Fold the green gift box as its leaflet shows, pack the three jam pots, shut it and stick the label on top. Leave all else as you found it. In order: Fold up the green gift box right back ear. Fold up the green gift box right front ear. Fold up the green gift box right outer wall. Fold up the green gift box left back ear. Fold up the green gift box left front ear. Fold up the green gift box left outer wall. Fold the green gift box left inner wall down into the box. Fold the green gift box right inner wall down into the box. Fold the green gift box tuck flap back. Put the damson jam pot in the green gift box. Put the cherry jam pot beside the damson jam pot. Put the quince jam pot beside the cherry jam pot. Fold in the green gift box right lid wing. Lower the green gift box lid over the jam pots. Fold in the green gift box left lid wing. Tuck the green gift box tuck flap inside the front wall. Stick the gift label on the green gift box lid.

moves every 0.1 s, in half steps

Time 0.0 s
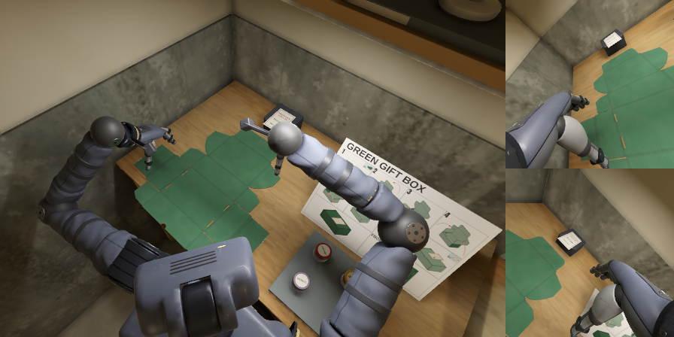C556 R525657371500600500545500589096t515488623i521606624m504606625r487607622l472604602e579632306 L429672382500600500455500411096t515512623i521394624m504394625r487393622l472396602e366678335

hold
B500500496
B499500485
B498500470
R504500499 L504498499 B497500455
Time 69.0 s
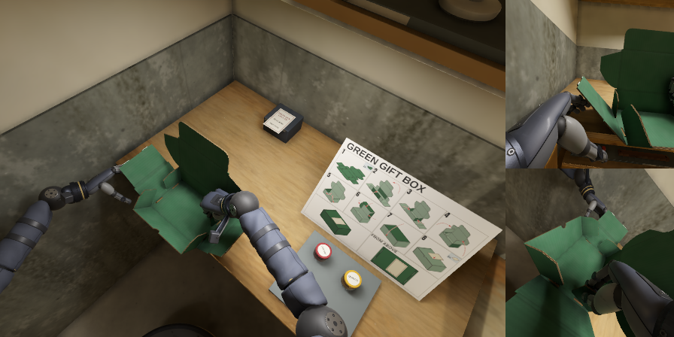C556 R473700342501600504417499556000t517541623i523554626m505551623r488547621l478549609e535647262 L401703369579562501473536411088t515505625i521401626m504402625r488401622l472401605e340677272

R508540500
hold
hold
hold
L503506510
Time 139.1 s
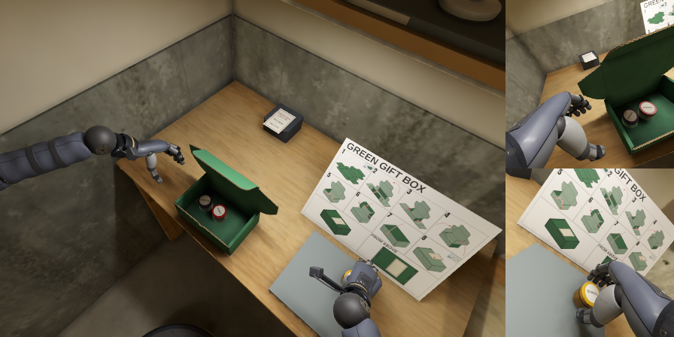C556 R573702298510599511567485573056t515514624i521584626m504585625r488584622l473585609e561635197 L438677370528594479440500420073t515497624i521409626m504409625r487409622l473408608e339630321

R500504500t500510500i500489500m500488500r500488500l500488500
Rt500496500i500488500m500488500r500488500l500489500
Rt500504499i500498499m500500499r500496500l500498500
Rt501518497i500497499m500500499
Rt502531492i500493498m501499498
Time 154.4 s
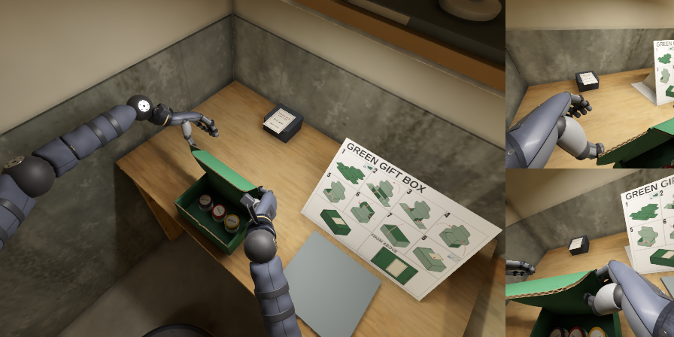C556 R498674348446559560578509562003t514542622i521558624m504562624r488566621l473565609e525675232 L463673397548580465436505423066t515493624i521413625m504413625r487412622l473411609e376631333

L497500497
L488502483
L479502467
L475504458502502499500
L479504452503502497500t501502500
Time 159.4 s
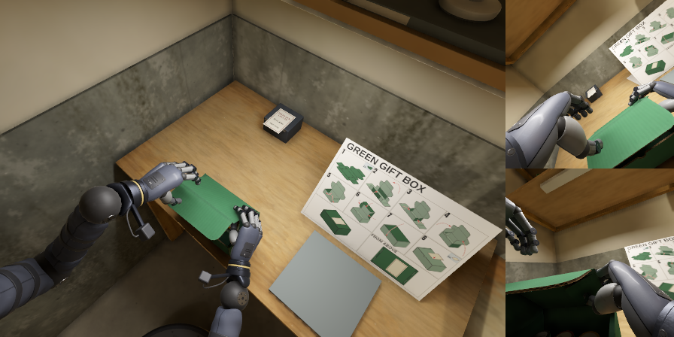C556 R490681337470529591561432542003t514542623i521558625m504562624r488565621l473565609e474689207 L460656339526592528438538432053t515487624i521419625m504419625r487418622l473417609e377679295

L559524459e538508488
L539522476e511504497
L517510493e501500502
hold
L499502502
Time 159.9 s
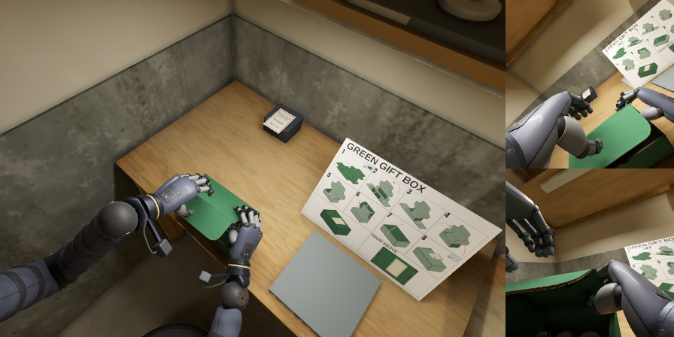C556 R490682337470529591561432542003t513542623i521558625m504562624r488565621l473565609e474689207 L467659334526592528437538432053t515487624i521419625m504419625r487418622l473417609e382679294

L499502502500500500500
L501516504503500497500
Ri499489496m501489494r500493497 L501536504506502494500t500499500i500501500m500501500r500501500
L499550504510502491500
L500552506511502488500t500498500i500502500m500502500r500502500l500501500
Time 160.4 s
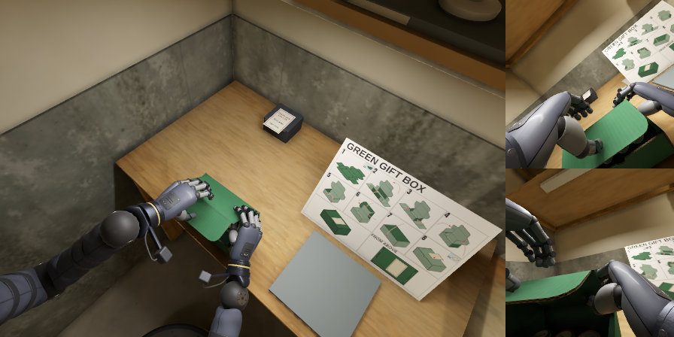C556 R489682337470529591561432542003t513542623i521558625m505561623r488565621l473565609e474689207 L467667334531589533439545435052t515487624i521420625m504420625r487419622l473417609e375682288

L505550511510502491500t500495500i500502500m500501500r500503500l500503500
Rt500517492r500494498 L512544519508498493500t501486498i500507499m500503499r500506500l500506500
L518532524500490500500t502478496i500511499m500506499
L518522524490482507500t503470493i500515498m500509499
L513512515490484509500t502478495m500507499r500504500l500504500
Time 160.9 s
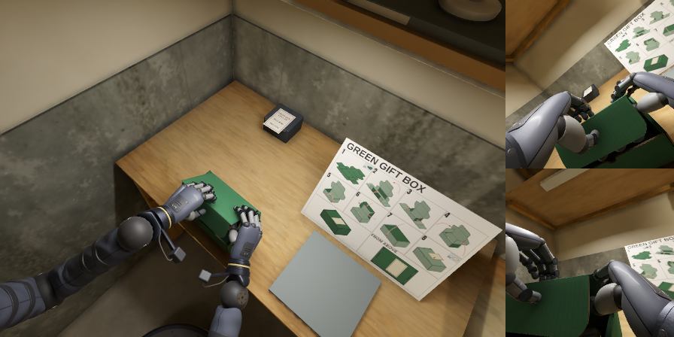C556 R490683338470530591561433542003t512541623i521557624m505561623r488565621l473565609e474689207 L469675339528589535444545430023t515468622i521432624m504428624r487425622l473423609e375685282

Rt502518493i500491497 Lt501490498i500506499m500505499r500507500l500507500
Lt500503501i500500501m500501500r500507500l500507500
L501506504498500501500t501506502i500498501m500499501
Rt503520492 Lt500506502
Ri499493497l501500500 Li500498500
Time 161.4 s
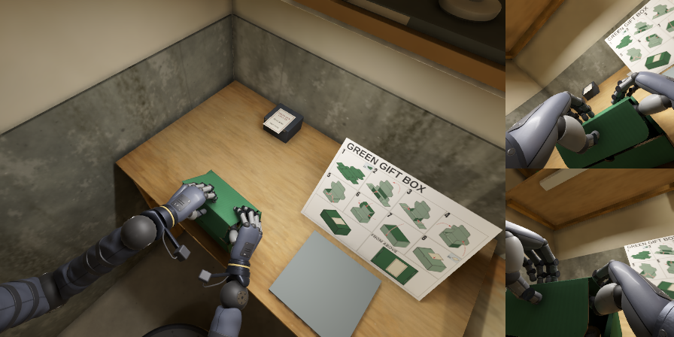C556 R490683338470530591561433542003t512540623i521555624m505560622r488565621l473565609e473689207 L470675339527590535445544429027t515472623i521431625m504429625r487433622l473431609e378685283

Rt504521491
Rt504522491 Lt501502500
R500500500502500499500 L500512508506504494500t501503500i500499500m500499500r500499500l500499500
R498502499505500496500t504520492i500494498m500492496l501500500 L498524515517512487500t501505500i500498500m500498500r500496500l500496500
R499502496t502509497i500497499m500496498r500498499l501500500 L496524514517512487500t500505501i500497501m500497501r500493500l500493500
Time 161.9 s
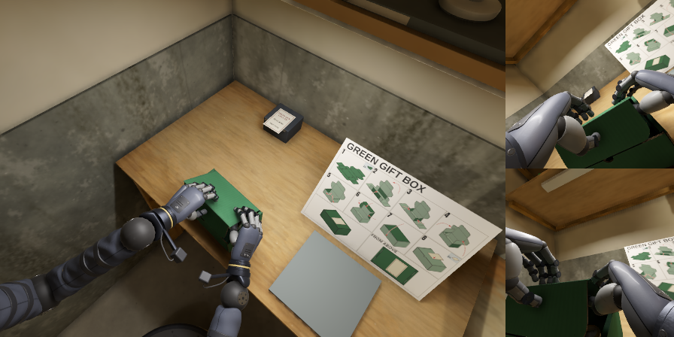C556 R490683338471529591560431541003t511539624i521555624m505560622r487565621l473565609e470689208 L470678341534585539444552436034t515477623i521428625m504428625r487430622l473428609e373685281

R501500496t501500500i500501500m500501500r500501500l501500500e507500496 L496516507510506493500t500505501i500497500
R510498493499500502500t501499500i500502500m500502500r500502500l500502500e529504487 L499508504505502496500i500498500m500499500
R520496490497500505500t501501500i499500500m500499500r500499500l501500500 Lt499503501
R522500489497500505500t501501499i500501500m500501500r500501500l500501500
R518500490t501501499i500501500m500501500r500501500l500501500
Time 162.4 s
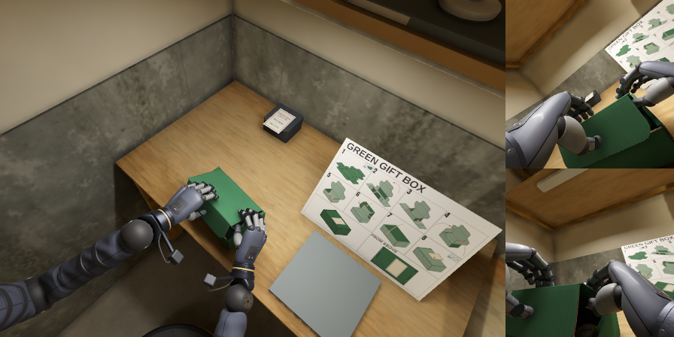C556 R493683335470529591561433541009t511535624i521556624m505561623r487567621l473566609e476689205 L470679342537583542444556438040t515481625i521426625m504426625r487426622l473424609e369685280

R515502489498500501500t502488499i500511500m500513501r500510500l500510500
R514502490t503490500i500509501m499509502r500505501l500504500
R514502490t504487500i500511501m499511502r500509501l500508500
R515502489t504491500i500505501m499504501r500503500l500503500 Lt500499500
R521498487t504484499i500511500m500511501r500511500l500510500
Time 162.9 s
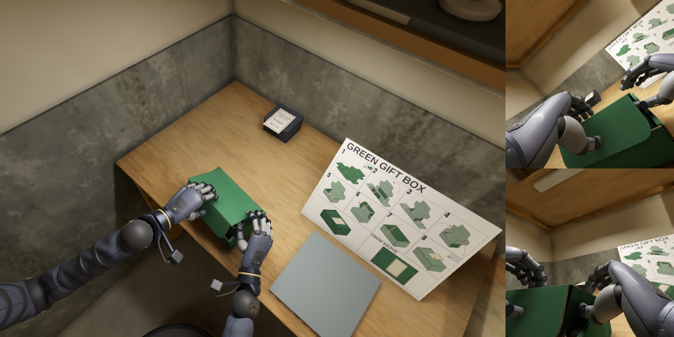C556 R497683332470530591561433542038t515519624i521570625m504575625r487577621l473576609e480689202 L470679342537583541444556438041t515482625i521426625m504426625r487426622l473424609e369685280

R526496484t501497500i500504500m500503500r500502500l500502500 L501502502
R535488477t499496500i500509500m500507500r500506500l500506500 Lt500499499
R543478468t499500501m500502500r500502500l500503500
R532480476m500501500r501500500 Lt500498499
Rr500498500 Lt500499500
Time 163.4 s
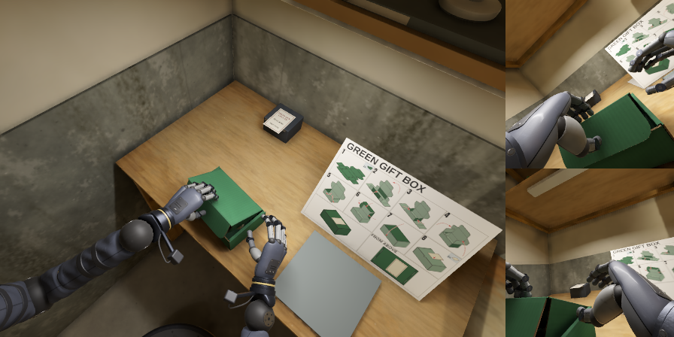C556 R506679326470530591561433542052t515513624i521580625m504581625r488582622l473582609e490688195 L470679342537583541444556438041t515482624i521426625m504426625r487426622l473424609e370685280

Lt500495500i500502500r500505500l500505500
R499500502 Lt501492500i500504500m500502500
hold
L503498503t500492499m500503500l500502500
L504494505503500497500t500492498i500504499l500502500
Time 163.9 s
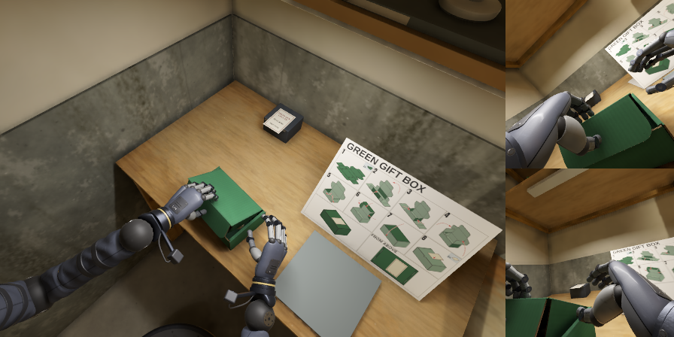C556 R506679326470530591561433542052t515513624i521580625m504581625r487581622l473582609e491688195 L470678342537583542444556439037t515479624i521428625m504427625r487429622l473429609e370685280

L504492507505500494500t500493499i500503500l500501500
L506492506506500494500t500497500i500501500r500500499l500498500
L506494506508500493500t500500501i500499500r500499499l500496500
L506498505510500491500t500499500i500501500m500501500l500498500
L504502505513502488500r501500500
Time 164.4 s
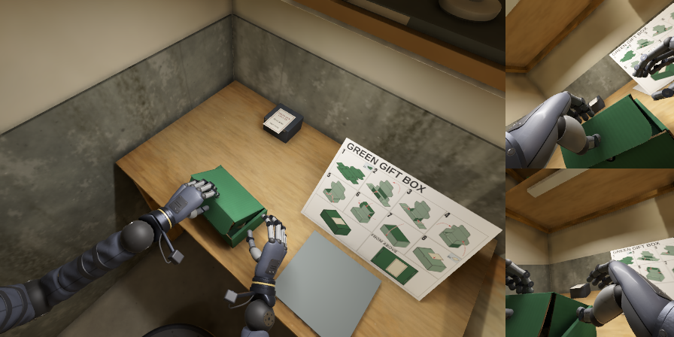C556 R506679326470530591561433542052t515513624i521580625m504581625r487581622l473582609e491688195 L471676344543577547448564443034t515478624i521430625m504429625r487429621l473427609e370685278

L504504505515502487500t500497500m500501500r500501500
L503504503513502488500t501495500i500501500r500502500l500502500
L503504503511502488500t501488498i500505499m500503499
L503504503508500493500t502481495i499509498m500505499r500504500l500504500
Lt502484496r500505500l500505500
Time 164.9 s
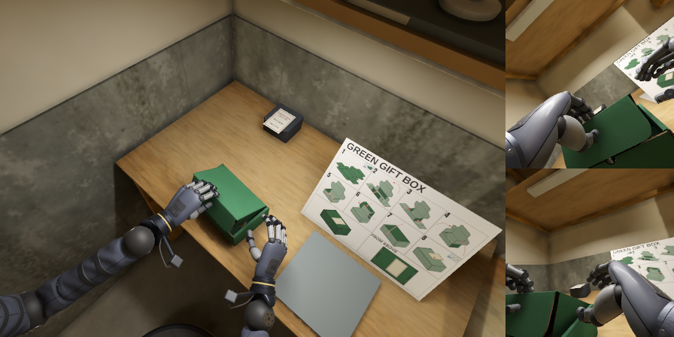C556 R506679326470530591561433542052t515513624i521580625m504581625r487581622l473582609e491688195 L472676344550568554454574451020t515467623i521433625m504432625r487432621l473430609e369687272

Lt501491497r500506500l500505500
Lt500498500i500504499l500504500
Rt500502500i500498500m500499500r500498500l500499500 Lt500503501i500502500m500501500r500501500
R510492514497488489500t500505500r500497500l500497500 Lt500504501i500501500r500501500
R524480532491474471500t500501500i500499500r500499500l500499500 Lt500504501l500501500
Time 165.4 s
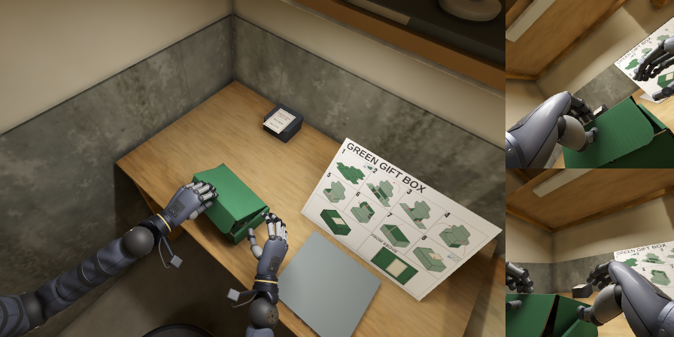C556 R507678328467533588554430547048t515516625i521579625m504580625r487579622l473580609e497688196 L472676344550568554454574451017t516467623i521435625m504434625r487436622l473435609e369687272

R537472545488468460500t500504500i500495500m500495500r500495500l500496500 Lt499506501i500497500m500498500r500496500l500494500
R540474549485464457500l500496500 Lt499509502i500496501m500498501r500495500
R535474548484462453500t499504500i500495500m500495500r500495500l500495500 Lt499509502
R530480550483462451500t499504500i500495500m500495500r500495500l500495500 Lt500508501
R525490553483462451500t500504500m500495500r500496500e595386586 Lt500506501
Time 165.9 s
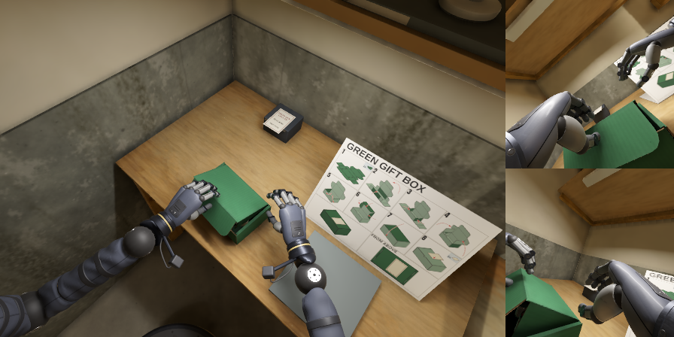C556 R516673341460561568501426567037t515521625i521571625m504573625r487572622l472574609e547661212 L472676344550568554454574451029t515476624i521431626m504432626r487431622l473429609e369687272

R515502564484458448500t500505500i500495500m500495500r500495500l500495500e547418601
R495524585480452441500t500505500i500495500m500495500r500495500l500495500e511434633
R478538599479452437500t500510500i500495500m500491500r500495500l500490500e480444654 Lt500501501
R466546594482460447500t500505500i500495500m500495500r500495500l500495500
R461548577487472464500t500505500i500495500m500495500r500495500l500495500 Lt500499500
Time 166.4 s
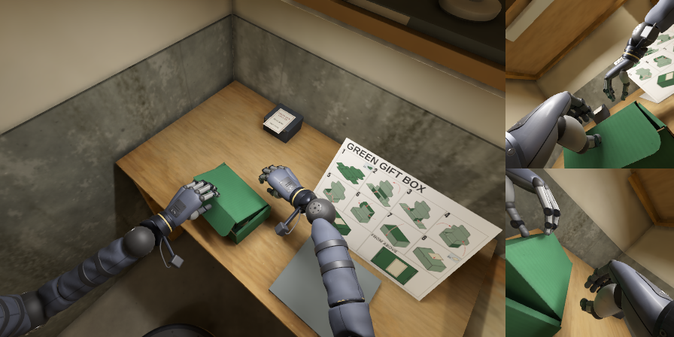C556 R512683363475588541442452566019t515530625i521564626m504563625r487564622l472564609e548644247 L472677344550568554454574450032t515479625i521431626m504432626r487431622l473429609e369687272

R462548553494486481500i500498500m500499500r500495500 Lt500498500
R464548534t501510497i500495498m500497499
R466546519t500502500i500499500m499500500 Lt499497499
R470538511t501509497i500495499m500498499
R476528505t501515494i500491497m500496498 Lt500497499
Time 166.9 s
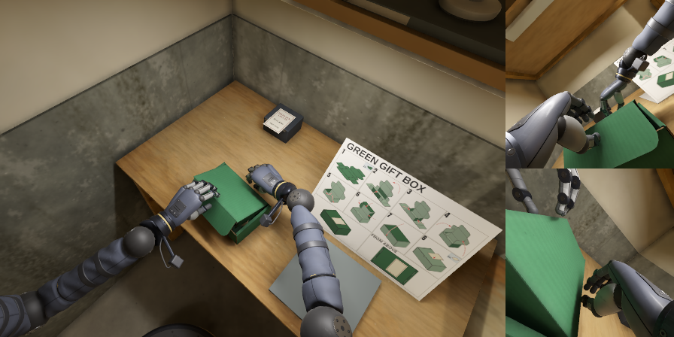C556 R503695370478589539437457564005t516539623i521558624m504560624r487560622l472562609e536647260 L472677344550568554454574451029t515476624i521431626m504432626r487431622l473429609e369687272

R480518498t500498500i500501500m500501500
R488512493t500501500i500501500m500500501
R489508493t500499501 L502500501
Rt501509497i500496499m500497499 L504500505495500504500
Rt501509497i500495499 L505498509488500510500
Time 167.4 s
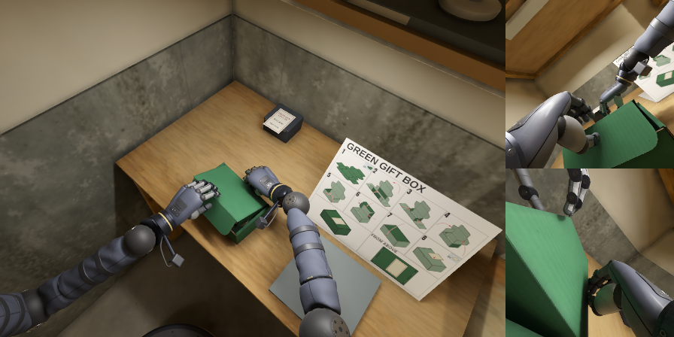C556 R501696369479589540437456564000t515544621i520556624m504558624r487560622l472562609e536649259 L473677345548570552452571449029t514475624i521431626m504432626r487431622l473429609e369687273

Rt501506498i500496499 L508496512484500515500
Rt501502499i501497499 L511498515477502522500m500499500l499499500e516478573
Rt501499501i501499500m500500501 L513498517474502525500e524472580
Rt501497501i501500500m500501501 L513498517474500525500
Rt501496502 L513498515477500522500
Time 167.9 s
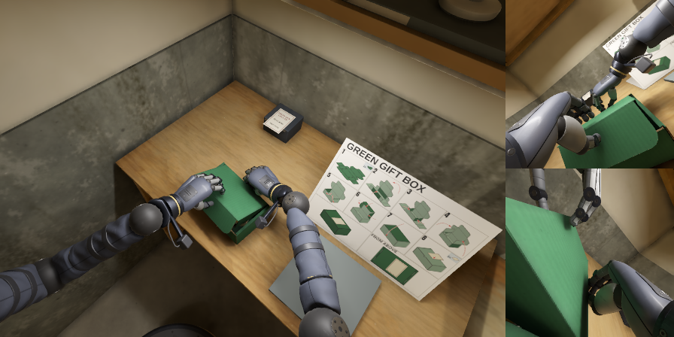C556 R501696369478589540438456565000t515543622i520556624m504558624r487560622l472562609e536649259 L475676347532588534439547436032t515478625i521431626m504431626r487431622l472429609e375681290

Rt500495502i500501501 L510496512482502516500t500496500
R493508496t500495502i500502501
Rt500496501 L501500504499500502500t501494499
Rt501496501 Lt501493499
Ri501502501
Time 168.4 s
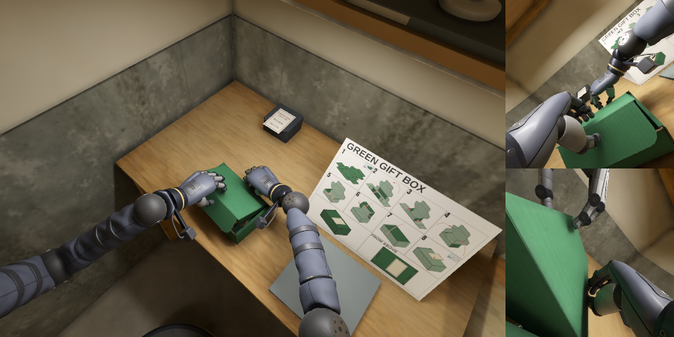C556 R501696369478589540437456564004t514539623i520556624m504559625r487560622l472562609e536649260 L476676348527592529436540434031t515477625i521431626m504431626r487431622l472428609e379679296

Rt501497501m500501501 L501502504497500503500t500497499i500497500m500497500r500497500l500497500
L501496504481500518500
L499490502468502531500t500499499i500496500m500496500r500496500l500496500
Rt501498500 L498486501471502528500t500502500i500496500m500497500r500496500l500496500
L495490497479502521500t500504500i500496500m500497500r500496500e523464541
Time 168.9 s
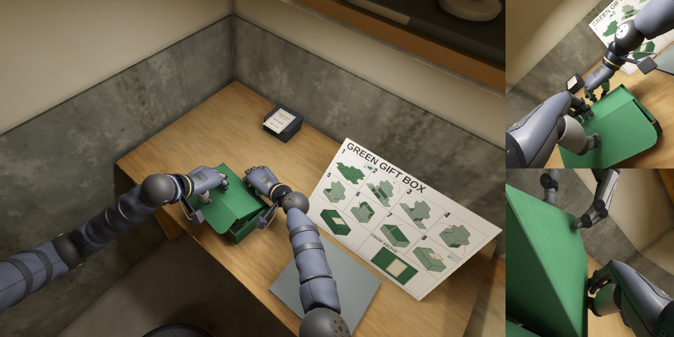C556 R501696369478589540437456564007t515536624i521557625m504560625r487560622l472562609e536649259 L475674347509599510431513429036t515477624i521426626m504426626r487426622l472423609e387673304

Ri500502500 L493494496t500507500i500495500m500496500r500495500l500496500e502478527
L491498497498500501500t500507500i500497500r500497500
L494500495503500497500t500509500i500495500m500495500r500495500l500495500
L497500497503500497500t500506500r500497500
Rt500501500i501500500 L497500497503500495500t500507500i500495499m500495499r500495500l500496500
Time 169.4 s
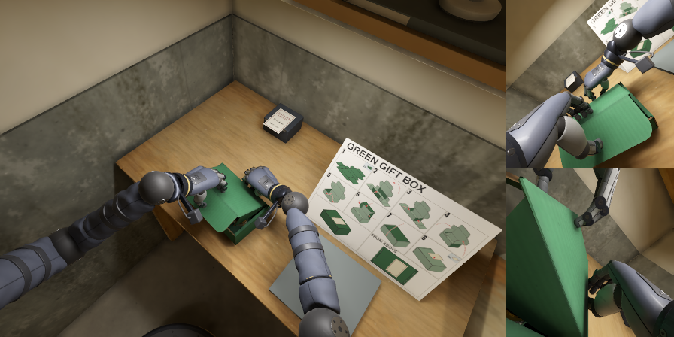C556 R500696369478589540437456564008t515536624i520558625m504560625r487560622l472562609e536649259 L473674346508599509430512429053t515487624i521420626m504420626r487419622l472417609e386671307

Rm500499499 L497500497i500497500l500497500
L498500499502500499500t500502501
L498500501502500499500i500499500m500499500
Lt500499500
hold
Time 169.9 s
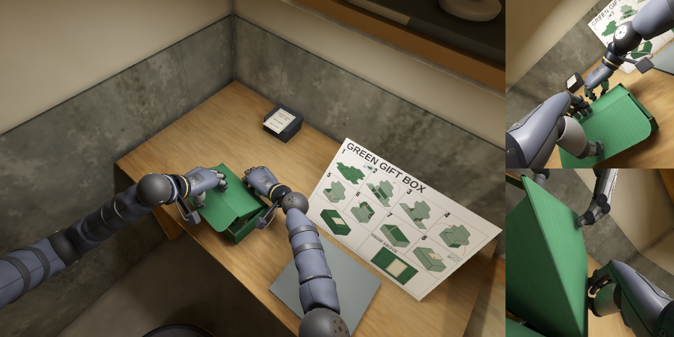C556 R500696369478589540437456564007t515537624i521558625m504559625r487560622l472562609e536649259 L473674346510599510431514430059t515491624i521417625m504417625r487416622l472414609e385671306

L501502502501500498500
L504510507510500491500t500499500
L507516510518502482500
L510518512516502485500t500498500
L513516515508500491500t500497500
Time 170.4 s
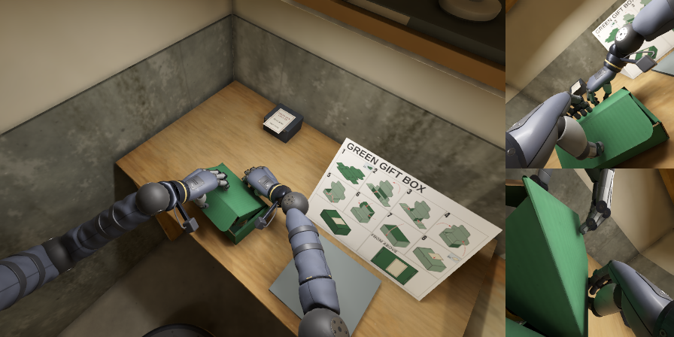C556 R500696369478589540437456564007t515537624i521558625m504559625r487560622l472562609e536649259 L475677348519596520432528432061t515492624i521417625m504417625r487416622l472414609e381674302

L518516519500500500500
L521516521495500506500t500496500
L520514519492500509500t500495500
L518510518488500510500t500494500
Lt500493500
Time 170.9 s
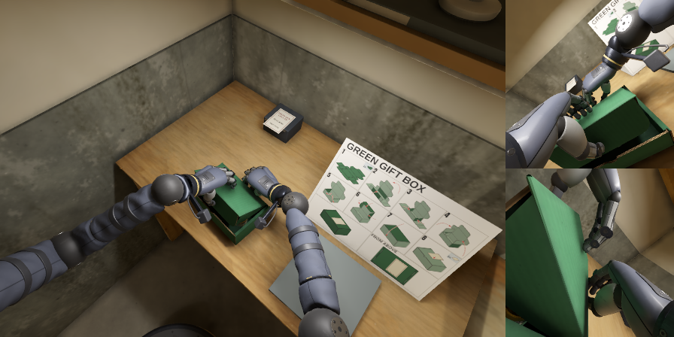C556 R500696369478589540437456564007t515537624i521558625m504559625r487560622l472562609e536649259 L480680353513598513431519431061t515493624i521417625m504417625r487416622l472414609e387672305

L504502505499500502500
Lt500492500
hold
L501502502t500492500
L498508499505502494500t500491500
L494516495508504491500
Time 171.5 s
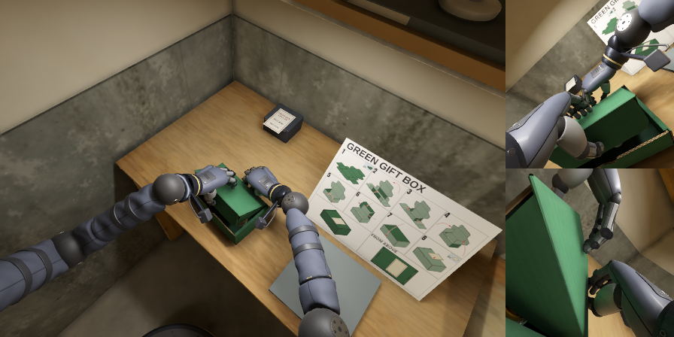C556 R500696369478589540437456564007t515537624i521558625m504559625r487560622l472562609e536649259 L479680352514598514430520431060t515492624i521417625m504417625r487416622l472414609e387672305

L492520494510502491500
L490518495511502488500t500491500
L489516491509502489500
L486512490506502492500
L483508486503506497500
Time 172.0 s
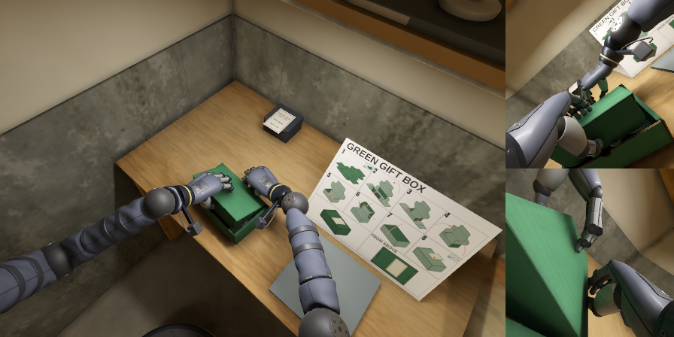C556 R500696369478589540437456564007t515537624i521558625m504559625r487560622l472562609e536649259 L477684350523595522431532435058t515487624i521414625m504414625r487416622l472414609e379677299

L483504484502510499500t500496500m500503500
R498504499 L482504482500508500500i500504500
R502496499t500497501i500501501m500501501 L480506483498506501500t499499500i501504500m500504500r500498500l500498500
R516472499 L483508484497504503500t499500500
R530452495 L485512486494502508500t499502500i500503500m500503500r500498500l500498500
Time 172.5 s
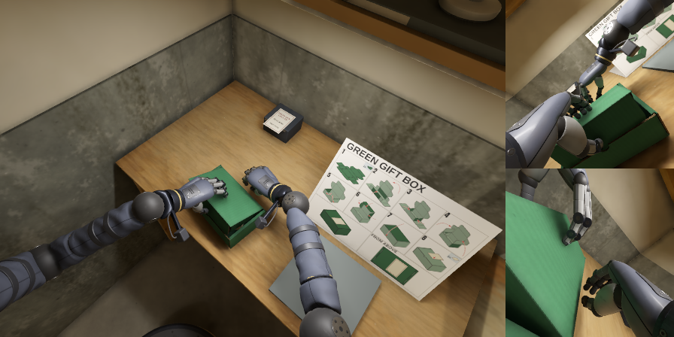C556 R501695369478589539437457564010t515535624i521559626m504559625r487560622l472562609e537648259 L472685346525595521427532439058t515487625i521414625m504413625r487415622l472413609e372677298

R532444488504502501500 L487518485493500511500t499503500m500503500
R528450483508508500500 L488518487490500509500t500506500i500500501m500502500r500498500l500498500
R521460481516518499500 L490516488492500509500t500506500m500502500
R513470479525528499500e539500442 L491514492495500506500
R510476478529532498500e536498445 L494514494495500506500
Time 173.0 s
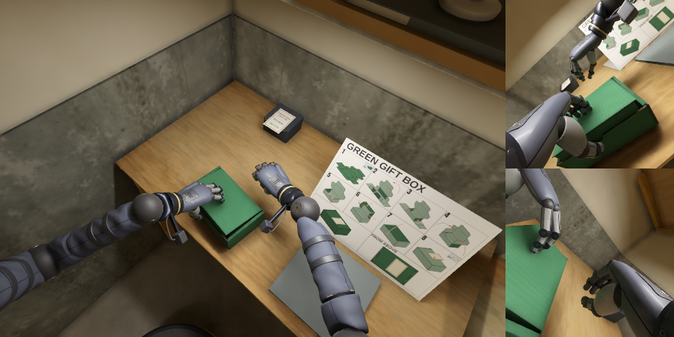C556 R509682365485584552445449566011t515534625i521559626m504560625r487560622l472562609e547644249 L470688343518597516425524438065t514493625i521413626m504412626r487413622l472411609e371677297

R501480483525524499500e516514457 L494512495495500506500i500500499
R497486489519516501500e491546465 L498508499
R500492494515514502500e473568466 L500506500i500499500
R505494494513514500500 L500506500499500502500i500499500m501503499
R506494494512514498500 L500506500497500503500
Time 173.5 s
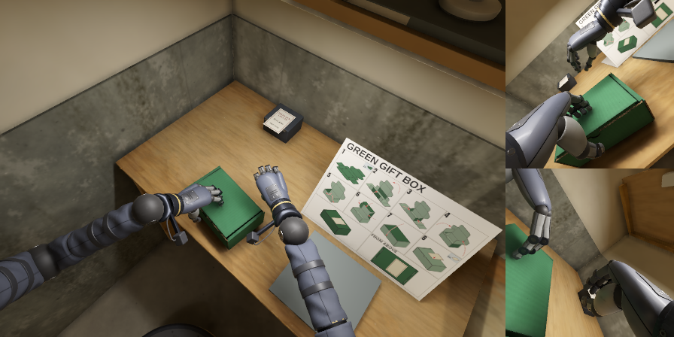C556 R510678362496573568457437565011t515534625i521559626m504560625r487560622l472562609e545656238 L469690343515598514425521438066t514494625i521413626m504412625r487413622l472412609e372677298

R504494493512514498500 L500506500
R504496493513516500500 L500506500
R504496493513516500500 L499506498499500502500
R504494493512514498500 L499506498m500502501
R504494493512514498500 L500506500498500501500
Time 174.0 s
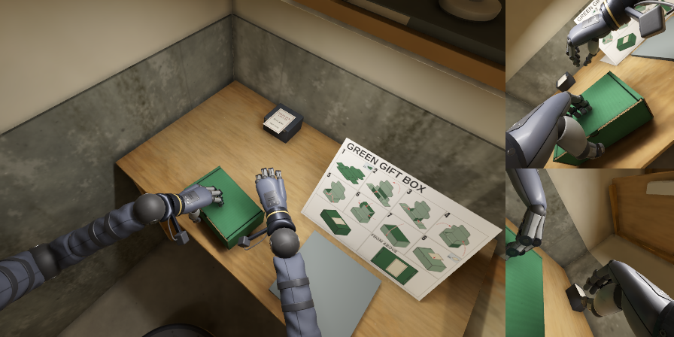C556 R511676360506565576465430563011t515534625i521559626m504560625r487560622l472562609e531672232 L469691343514598513424519437066t514494625i521413625m505413625r487413622l472412609e372677298

R506490486515522502500 L500506500496500501500
R513486473520534504500
R526486442502536514500t500497500i500503500m500503500r500502500l500502500e342570460 L496496501
R536488405475528527500t501500500i500501500m501500500r500499500l501500500e356546466 L492482507m499501501
R535488383455518537500t500495500i500505500m500505500r500504500l500504500e411522475 L488458514
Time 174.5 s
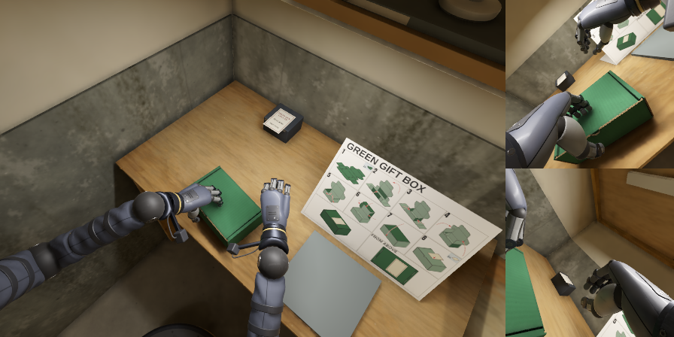C556 R517673347519566573490427568014t515533625i521561626m504561625r487561622l472563609e499688223 L468690343514598511424518437065t514494625i521413625m504414626r487413622l472412609e372676299

R532490377446512542500t500496500m500504500r500504500l500504500e476506489 L484440517m500499500
R520492408455508532500e508498500 L488450514m500498499
R506496458479502515500e509498503 L494478508
hold
R497498503498498501500
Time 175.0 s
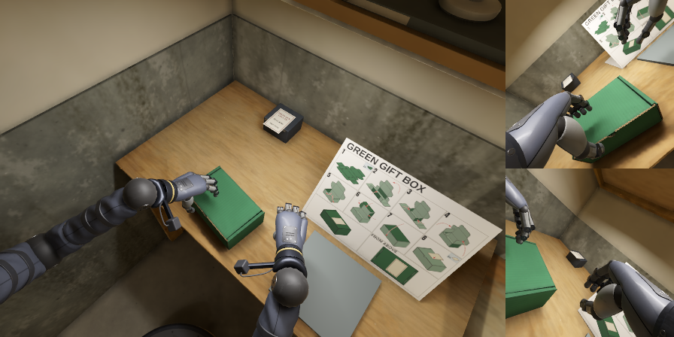C556 R521672327506586550509449586021t515529625i521565626m504565626r487565622l472567609e496688221 L465681346514598511424517437066t514494625i521413625m504412625r487413622l472412609e372673303

hold
hold
hold
R494496502502498499500
R487490504508492498500
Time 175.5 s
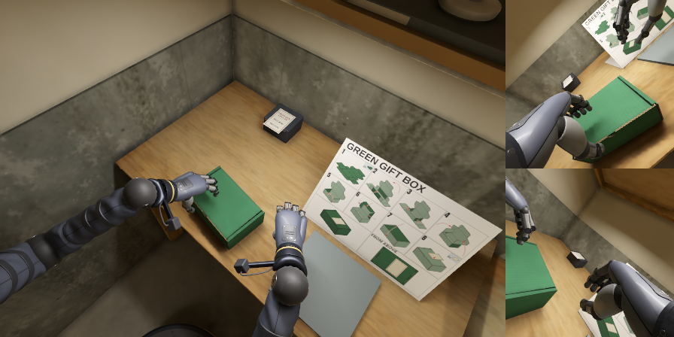C556 R521672328505586550508449586021t515529625i521565626m504565626r487565622l472567609e497688222 L465681346514598511424517437066t514494625i521413625m504412625r487413622l472412609e372673303

R481486506511488495500
R475480508515484493500e498500494
R469472509520480492500e496500495
R464464511524478491500e500500494
R459458508529476491500e503502491
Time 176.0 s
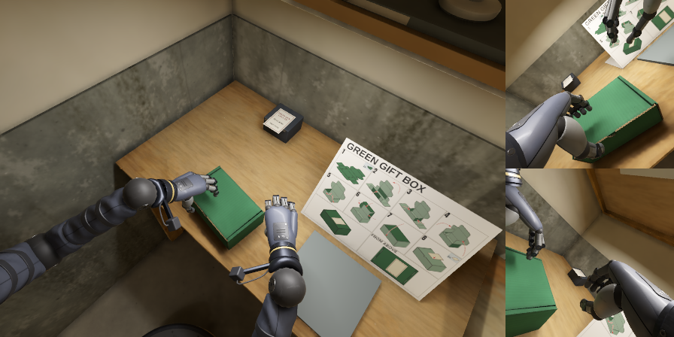C556 R513665331502577564491436577021t515529625i521565626m504565626r487565622l472567609e497688220 L465681346514598511424518437066t514494625i521413625m504412625r487413622l472412609e372673303

R458450506535476491500e503502489
R459442502539478492500e502502487
R461436497542482494500e502500485
R469434493544488495500e504500484
R476430489545492497500e503500482
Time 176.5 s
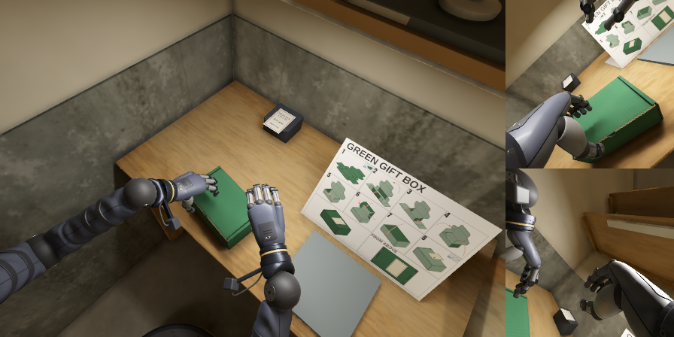C556 R502647332493548587473415545022t515529625i521565626m504565626r487565622l472567609e497689217 L465681346514598511424518437066t514494625i521413625m504412625r487413622l472412609e372673303

R487430483546498501500e504500484
R498434480544504506500e505502482
R511440480540510509500e505502482
R523448480535516512500e503500482
R534462481526522517500e503500482
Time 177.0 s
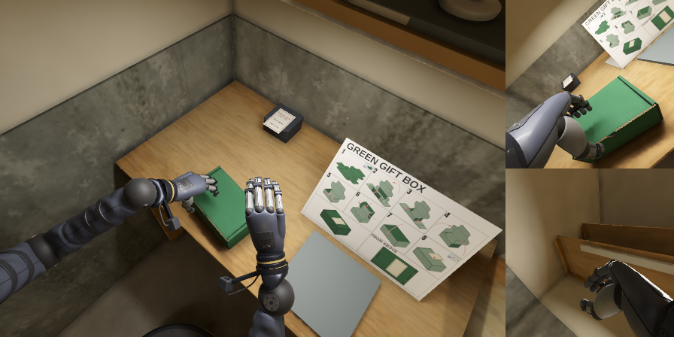C556 R503629327498511599480403511022t515529625i521565626m504565626r487565622l472567609e499689212 L465681346514598511424518437066t514494625i521413625m504412625r487413622l472412609e372673303

R541476483517526520500e503500482
R547492488508526520500e501500483
R548510492498526521500e499500484
R545528497490526522500e497500484
R538542501483524520500e498500486
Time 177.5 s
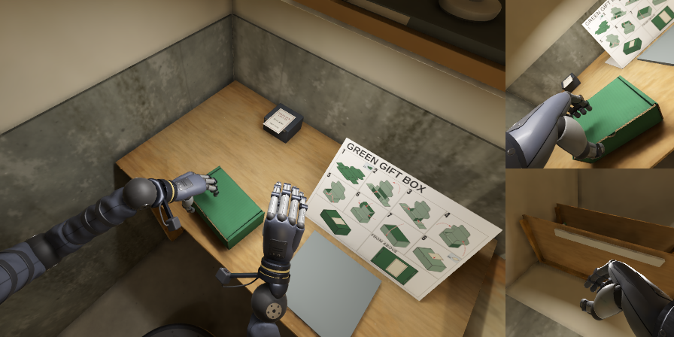C556 R517629324521509597501400509022t515529625i521565626m504565626r487565622l472567609e500688207 L465681346514598511424518437066t514494625i521413625m504412625r487413622l472412609e372673303

R530554501476518518500e500500485
R521562502469514516500e502500485
R511566503466510512500e504498486
R501568502466504510500e504498486
R492566500467500508500e502498487
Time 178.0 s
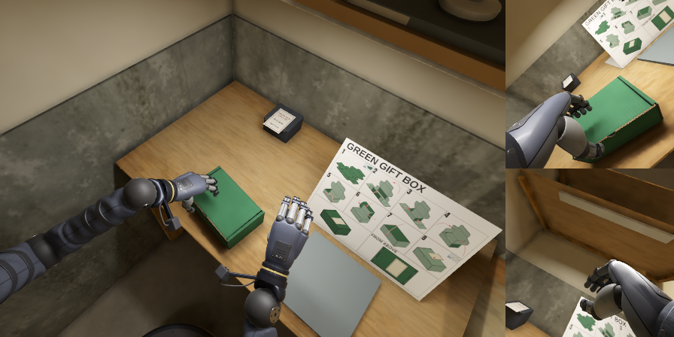C556 R522647324529539588517408535022t515529625i521565626m504565626r487565622l472567609e500688203 L465681346514598511424518437066t514494625i521413625m504412625r487413622l472412609e372673303

R487560498469498507500e503498489
R484554496472496504500e503498491
R484546494476494503500e504500493
R484538494480494502500e503500495
R486528496484494501500e503498495
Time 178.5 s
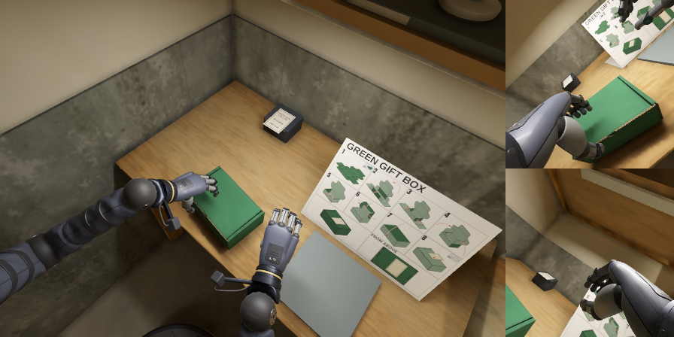C556 R517662323524560576519420557022t515529625i521565626m504565626r487565622l472567609e500688200 L465681346514598511424517437066t514494625i521413625m504412625r487413622l472412609e372673303

R491520497490496501500e501498498
R496510499496498501500e501500498
Re502500499
hold
hold
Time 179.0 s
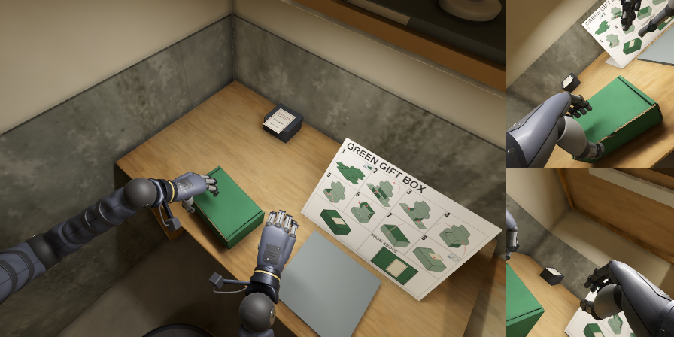C556 R516665323522564574518423561022t515529625i521565626m504565626r487565622l472567609e500688200 L465681346514598511424518437066t514494625i521413625m504412625r487413622l472412609e372673303

B501500498
B507500487
B515500469
R504502501 L505502503 B524499453
R507504502498500501500 B529498442
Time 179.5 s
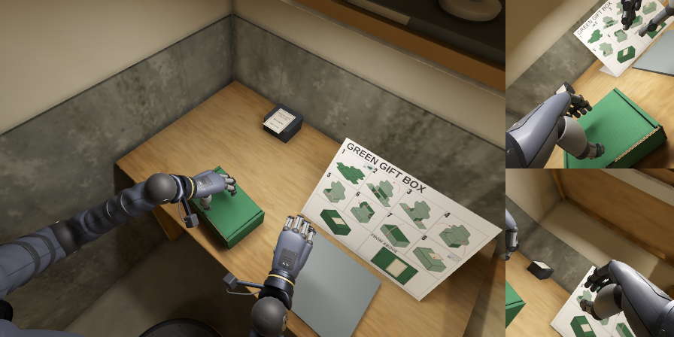C556 R530664319530564571524423559022t515529625i521565626m504565626r487565622l472567609e501688199 L482681348515598510418518445066t514494625i521413625m504412625r487413622l472412609e382673313

R507504502 L507502502 B531498439
B529499444
B524499455
L497498497502500499500 B516499469
L496498499 B506500486
